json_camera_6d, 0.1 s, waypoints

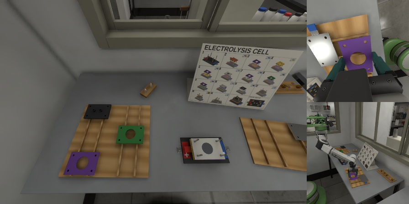R 695 222 403, 1 53 85, -13 84 -52, 83. Base. Camera 530, 0 -52 -85
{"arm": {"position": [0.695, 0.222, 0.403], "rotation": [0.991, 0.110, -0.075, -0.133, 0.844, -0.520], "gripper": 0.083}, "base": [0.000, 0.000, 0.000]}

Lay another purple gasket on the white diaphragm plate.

{"arm": {"position": [0.603, 0.205, 0.393], "rotation": [0.991, 0.114, -0.070, -0.134, 0.846, -0.516], "gripper": 0.073}, "base": [0.000, -0.001, 0.000]}
